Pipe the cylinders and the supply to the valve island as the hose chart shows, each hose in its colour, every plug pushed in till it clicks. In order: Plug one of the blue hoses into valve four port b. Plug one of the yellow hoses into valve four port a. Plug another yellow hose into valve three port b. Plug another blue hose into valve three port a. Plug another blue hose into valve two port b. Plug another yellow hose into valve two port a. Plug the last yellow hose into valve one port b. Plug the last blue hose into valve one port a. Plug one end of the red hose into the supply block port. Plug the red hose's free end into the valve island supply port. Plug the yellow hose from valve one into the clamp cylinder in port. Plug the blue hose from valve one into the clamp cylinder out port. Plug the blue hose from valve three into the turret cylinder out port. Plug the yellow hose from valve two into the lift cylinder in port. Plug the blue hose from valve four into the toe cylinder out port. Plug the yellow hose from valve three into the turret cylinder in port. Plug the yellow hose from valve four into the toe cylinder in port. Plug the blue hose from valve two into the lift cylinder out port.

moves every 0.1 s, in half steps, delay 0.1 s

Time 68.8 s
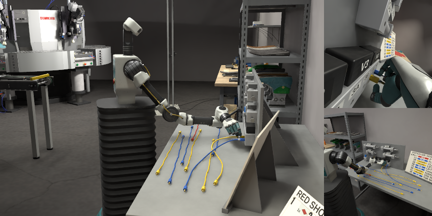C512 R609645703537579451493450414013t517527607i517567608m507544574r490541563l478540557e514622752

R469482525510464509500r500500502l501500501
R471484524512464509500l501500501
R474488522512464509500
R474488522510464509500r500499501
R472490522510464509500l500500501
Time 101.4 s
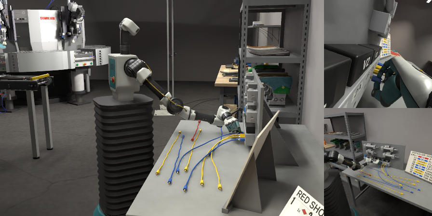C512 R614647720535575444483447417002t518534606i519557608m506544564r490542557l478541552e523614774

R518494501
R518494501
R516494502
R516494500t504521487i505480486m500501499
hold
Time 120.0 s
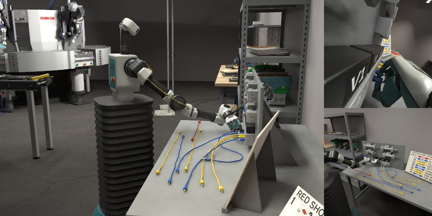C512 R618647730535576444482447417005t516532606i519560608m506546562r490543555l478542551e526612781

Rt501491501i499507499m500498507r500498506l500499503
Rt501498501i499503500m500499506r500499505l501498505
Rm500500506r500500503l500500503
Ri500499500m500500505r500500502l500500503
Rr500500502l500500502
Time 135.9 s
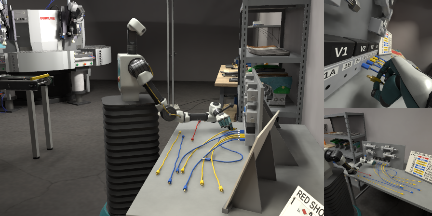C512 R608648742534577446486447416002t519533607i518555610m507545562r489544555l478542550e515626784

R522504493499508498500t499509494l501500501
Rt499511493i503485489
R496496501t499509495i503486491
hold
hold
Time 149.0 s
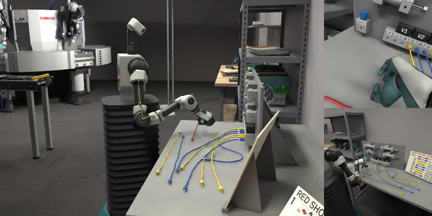C512 R573649778508593536598500479013t517528606i517567608m506543574r490540566l478539560e471630743

hold
R502498500
R503498503
hold
hold
hold
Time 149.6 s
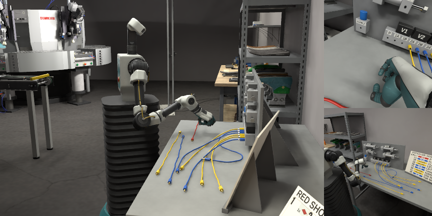C512 R573649778508593536598500478013t517528606i517567608m506543574r490540566l478539560e471630743

B497500500
B487502500
B473505500
R489492501 B459508499
B448509499
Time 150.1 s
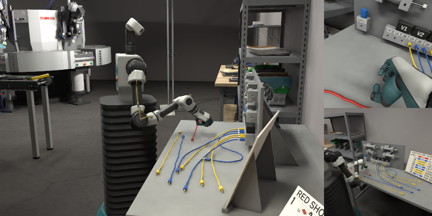C512 R567650778508593536598500478013t517528606i517567608m506543574r490540566l478539560e466630743

B444510499
B443510499
B448509499
B457507499
B470505499
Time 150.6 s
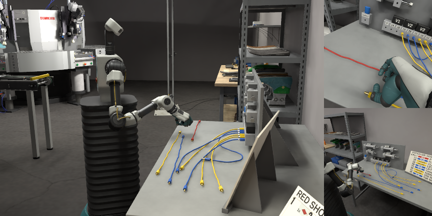C512 R533649775509593536598499478013t517528606i517567608m506543574r490540566l478539560e432630741

B485503500
hold
hold
hold
hold
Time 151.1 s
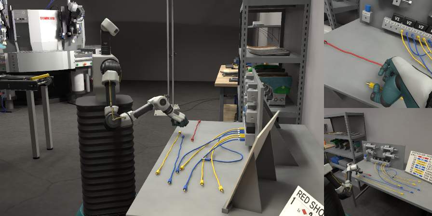C512 R531649776508593536598500478013t517528606i517567608m506543574r490540566l478539560e429630742

hold
hold
hold
hold
R501520502
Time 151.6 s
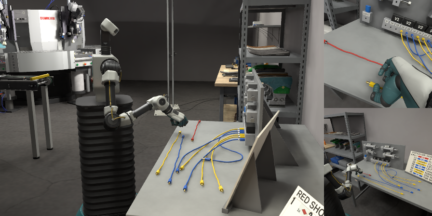C512 R530649775509593536598500478013t517528606i517567608m506543574r490540566l478539560e428630741

R502542500
R502550500
R502546500
R500538502
R500530502
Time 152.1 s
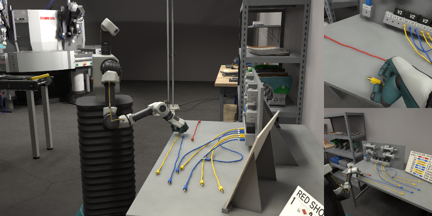C512 R530661775508593537598500478013t517528606i517567608m506543574r490540566l478539560e425633746

R500514502
R500504502
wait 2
Rt500504501i501495500
R500502502
hold
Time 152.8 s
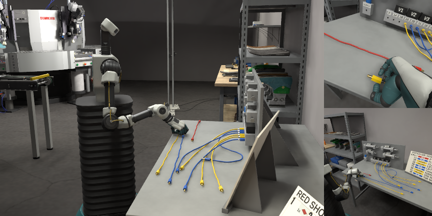C512 R530662775509593536598499478011t518528606i518566608m506543574r490540566l478539560e424633747

Ri500495500
Rt499502500i500495500
Rt499498500i500495500
Rt500502498i501497498m500500499r500500499
Rt501511495i502491494m500500497r500500497l501501498
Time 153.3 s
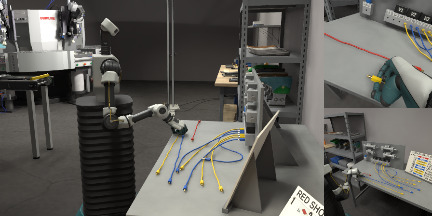C512 R530662775509593536598499478005t518531606i518559608m506543574r490540566l478539560e424633747

Rt502519491i503485490
Rt501519491i503484490m500500497r500500497l501501497
Rt501520490i503482490m500500497r500500497
Rt502520490m500500497r500500497l501500498
Rt502520489m500500497r500500497l500500498
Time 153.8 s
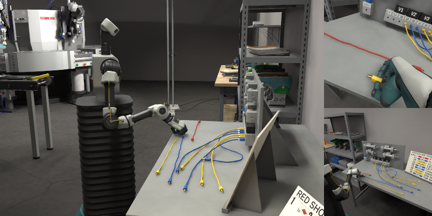C512 R530662775509593536598499478001t518534605i519557606m506543570r490540562l479540556e424633747

R500494502m500500497l500500498
R500488502m500500497r500501497l500500498
R501478502t502518489i503484490m500500497l500501498
R501470502t502514492i502488493m500500497r500501497l500501498
R507466506498504500500t501509495i501492496m500500497l500501498
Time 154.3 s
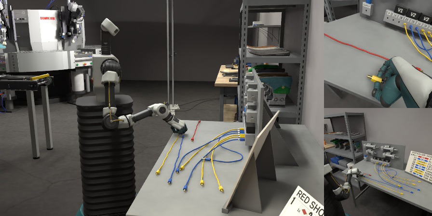C512 R530660775509593536598500478001t518534606i519557607m506543565r490541558l478540553e425633746

R516462510499510496500i501492497m500501498r500501498l500501498
R522460510498514493500
R528458503496518493500m500502500r500502499
R537458491494522490500
R546460481493526486500
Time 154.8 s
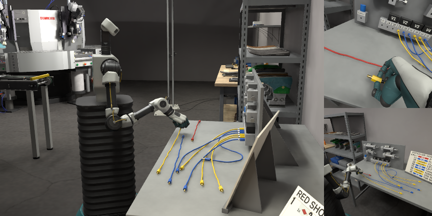C512 R535651776516593534595495469002t518534606i518558607m506545562r490542556l478542551e429635752

R549464471493530486500
R551470463491530485500t501511494i502489495
R553476454491528485500t502513492i503488493
R551480453493526488500t502515491i503486492
R533486469496516491500t502514492
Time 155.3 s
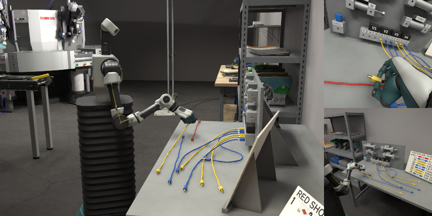C512 R550642765536591521581481445002t518534606i524557607m506546563r490543555l478542551e441636759

Rt503515491
R500498500t503514492i501487493
Rt502510495i502492496m500500499
Rt502509495
hold
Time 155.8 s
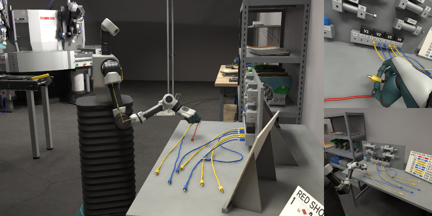C512 R553642763539590518578478442003t518534606i520557607m506546562r490543555l478542551e441636759

Ri500492496
hold
hold
hold
hold
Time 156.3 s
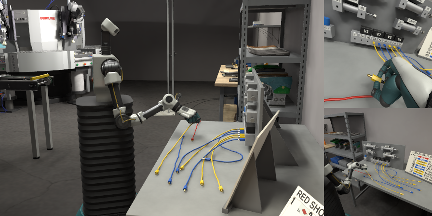C512 R553642762539590518578478442003t519534606i518558607m506546562r490543555l478542551e441636759

hold
hold
B505501500
B513504500
R503498505 B522506500
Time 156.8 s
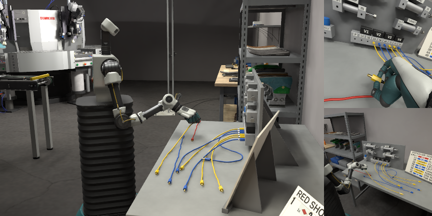C512 R553641763539590518578478442003t519534606i518558607m506546562r490543555l478542551e442636759

B529508500
B537510500
B542512500
B545513500
B547513500
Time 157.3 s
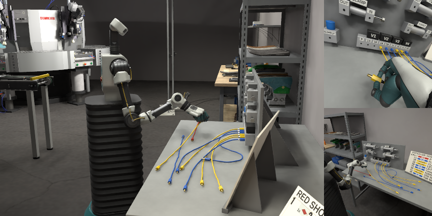C512 R572642772539590518578478442003t519534606i518558607m506546562r490543555l478542551e462636770

B547513500
B544512500
B540511500
B536510500
B528508500
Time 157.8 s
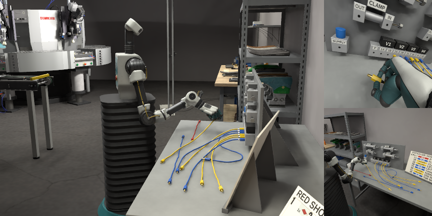C512 R594642784539590518578478442003t519534606i518558607m506546562r490543555l478542551e483636780

B519505500
B510503500
hold
hold
hold
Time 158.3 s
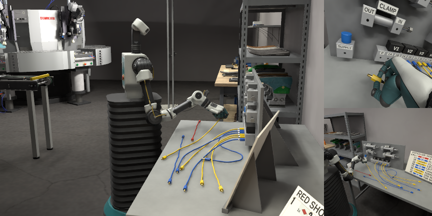C512 R600641787539590518578478442003t519534606i518558607m506546562r490543555l478542551e488636783

hold
hold
hold
R498496501
hold
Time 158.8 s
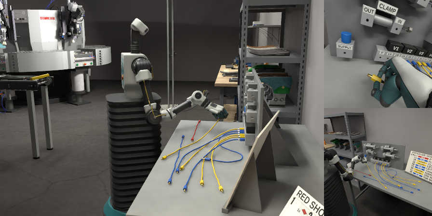C512 R600642787539590518578478442003t519534606i518558607m506546562r490543555l478542551e488636783

hold
hold
R513492489500516502500
R525488473497530503500
R524482469497538503500t500510494m500500501
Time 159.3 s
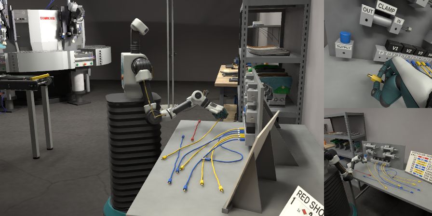C512 R600641786539591516576478439003t519534606i518558607m506546562r490543555l478542551e489636784

R516480469497538503500t500513492i502490495
R512478470496538501500t501515491i503488494
R507478471494538500500t501510494i502491496
R504480470494538499500t501509495i498492497
R502484468492536498500
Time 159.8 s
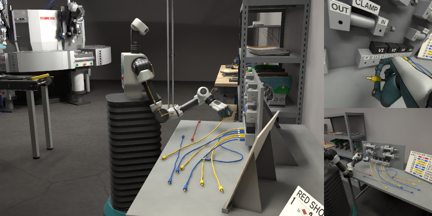C512 R606636776540591498548477416002t517534606i523557607m506546563r490543555l478542551e502634793

R501494465490536498500i499492496
R501502465489536495500t502509495
R503512466487536493500
R502518468485536492500
R504524468484534490500
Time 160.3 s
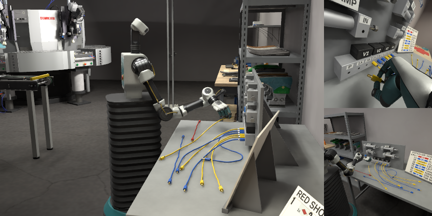C512 R607637765540589477517467407003t519534606i518558608m506546563r490543555l478542551e508632797

R506528468482530489500
R510530468478528488500
R515532465479526486500
R525530465481520487500
R529524466484514490500
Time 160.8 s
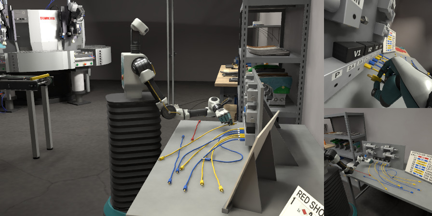C512 R609645756540579453491453412003t519534606i518558608m506546563r490543555l478542551e513629798

R518512478491508496500
Rt501510494i502491495
Rt501509495i502492496
Ri501492496
hold
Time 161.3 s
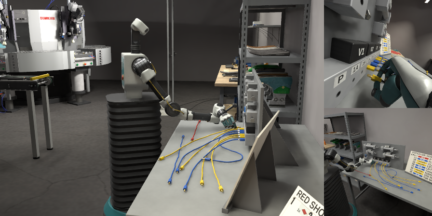C512 R614648751539574445483447417003t519534606i519558608m506546563r490543555l478542551e519625798

hold
hold
R498496501
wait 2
R509492498501504504500
R518488494501508511500
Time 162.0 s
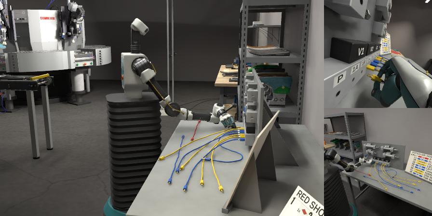C512 R613648751539574445483447417003t519534606i518558608m506546563r490543555l478542551e518626798

R519488497t501510495i502491496
R513494499t501509495i502492496
R508496500
R506494500500500500500i501492496
hold
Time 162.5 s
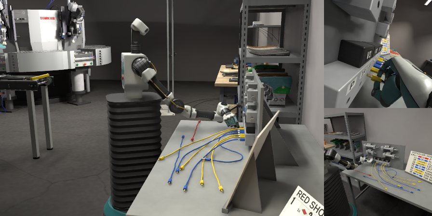C512 R618648750534576444483447417003t519534606i519558608m506546563r490543555l478542551e526620800

hold
hold
R498496501
R498494501499498496500t501506496i501494497
R499490504499496489500t500505497i500495498
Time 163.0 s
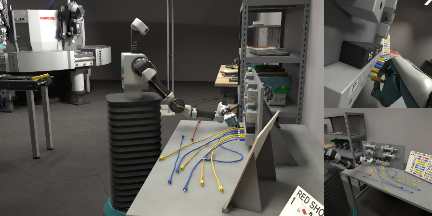C512 R618647750534576444483447417003t519534606i519558608m506546563r490543555l478542551e526620800

R501490504497494489500t500504498i500496499
R501490502498496493500t500503498i500497499m500499500r499500501
Rt501502498m500499501l501500501
R501494502m500499502r500500502l501499502
hold
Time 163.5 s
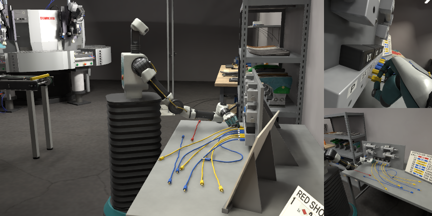C512 R619646750540573444482447417003t518534606i518559609m506545564r490543557l478541551e524621799

R500496502
Rt501503498i501496498
R500496500t501508496i502491495m500500501r500499501l500500501
R502496500t502515492i503485491
R506496500t503520488i504481488r500500499l500501500
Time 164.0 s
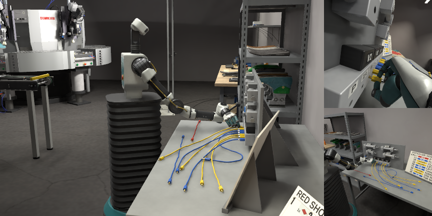C512 R619647750540573444482447417002t518534606i519558607m506544565r490542558l478541553e525621799

R510494501m500500499l500501499
R512494501t503522487i504481489m500501498l500501498
R515494500r500501499
R516494500i504481488
R519494499
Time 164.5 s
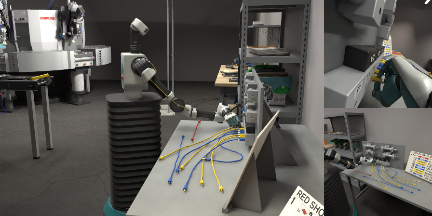C512 R621647750539573444482446417002t517534606i518558608m506545564r490543557l478542551e527619800

R517494498
R516494500
hold
Rt504520487i504480486m500500499r499500499
hold
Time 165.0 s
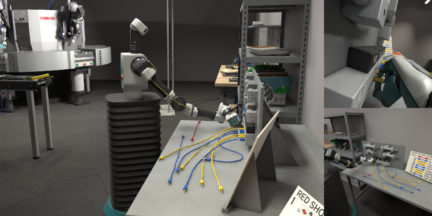C512 R623646750539573444482447417002t515534606i519558608m506545563r490543556l478542551e529617800

hold
R504494501
R496494501
R491494502
R489494503
Rt504519488i504481487
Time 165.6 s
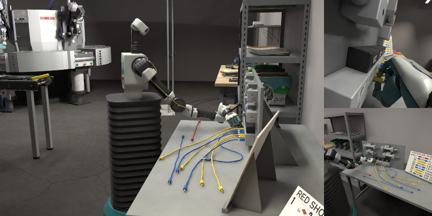C512 R622646750540573445483447417002t517534606i519558608m506545563r489543556l478542551e527619800

Rt503516491i503484490
Rt503518489i504483488
Rt503520487i504481487
Rt502516491i503485490
R496496501t501506497i501494497
R500496500t500499500i499501500
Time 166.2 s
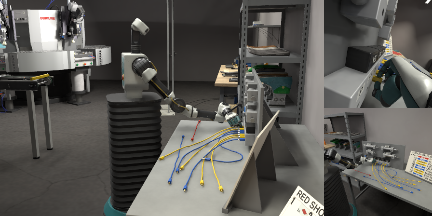C512 R622646750540573445483447417002t517534606i519558608m506545563r489543556l478542551e527619800

Rt500496501i499503500
Rt500494501i499505500
Rt500491501i499509499m500499505r500498503l501498503
R500496502t500496499i499507499m500498507r501497504l500499503
Ri500503499m500498507r500500505l501498505
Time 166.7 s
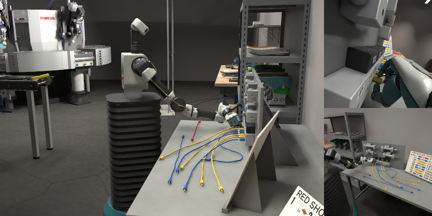C512 R622646749540573444482447417012t517527608i518564608m506545564r490542557l478541552e528618800

R497494503500498500500t501502499m500500506r500499503l500499503
R487486511501490502500m500500505r500500502
R476474521505480505500r500500502l500500502
R468466527506472510500r500500502
R470466529506466510500r500500502
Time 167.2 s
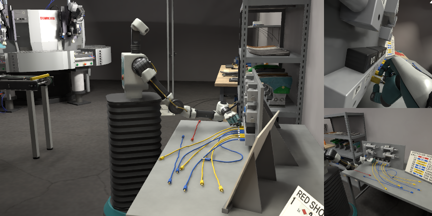C512 R620644752542575449490448415013t517527606i518567607m506543574r490541562l478539557e522623799

R473470532506464510500r500500502l501500502
R477474533506464510500r500500502
R479480534505464512500
R481486534505464512500
R479490534506464510500
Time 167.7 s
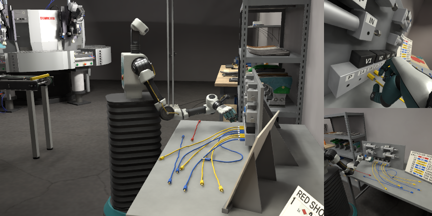C512 R614638761548582468522453414013t518527606i518567607m506543574r490541565l479539559e508631794

R478494531506464510500
R476498529506464510500
R476500529508464510500
R477504527508466510500
R475506525505464512500
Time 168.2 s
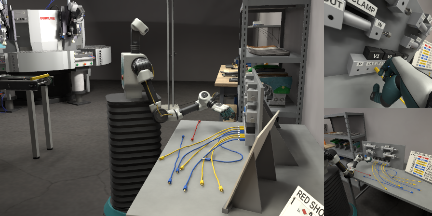C512 R609638769547588488553461425013t518527606i518567607m506543574r490541565l479539559e498634787

R473506524505464512500
R474504522508464510500
R474506522508464510500
R472506522506464510500
R472506522505464512500
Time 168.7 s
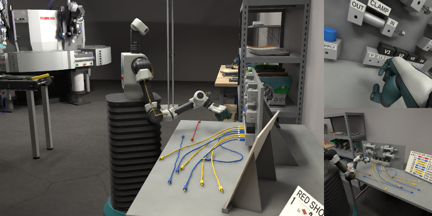C512 R601641777538592509580473447013t518527606i518567607m506543574r490541565l479539559e488631771

R474508522507464512500
R474508522507464512500
R471508524508464510500
R471508524508464510500
R471508524507464512500
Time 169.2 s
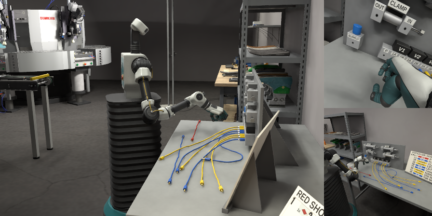C512 R593644783523594524595484475013t518527606i518567607m506543574r490541565l479539559e483622755

R471508526507464512500
R468508527508464510500
R468510529508464510500
R465510530505464512500
R464510536505464512500
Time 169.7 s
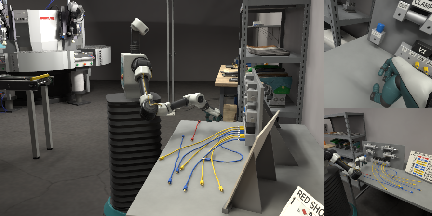C512 R585647789505594533600493503013t518527606i518567607m506543574r490541565l479539559e482613745

R464512536506468510500
R477506525504480507500
R491500510503492503500
hold
R500498502500500500500
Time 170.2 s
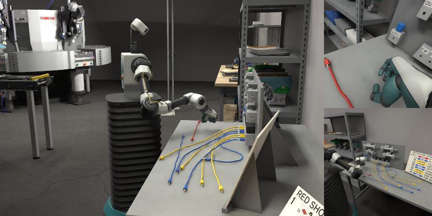C512 R578649796491593537597499525013t518527606i518567607m506543574r490541565l479539559e483610743

hold
hold
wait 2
R501498502
hold
hold
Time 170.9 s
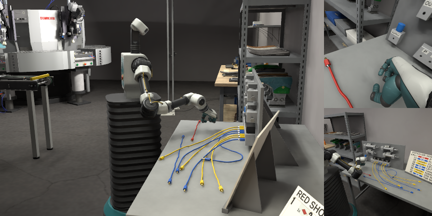C512 R578649796491593537597499525013t518527606i518567607m506543574r490541565l479539559e483611744

hold
B499500496
B497501485
B494502470
B491502455
R495496503 B489503443
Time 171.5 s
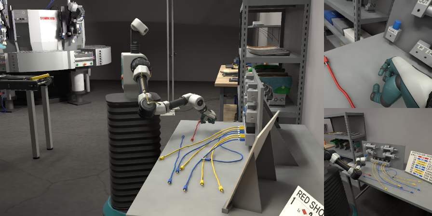C512 R575650790492593537598500521013t518527606i518567607m506543574r490541565l479539559e477611743

B488504434
B487504431
B487504431
B488503437
B489503445
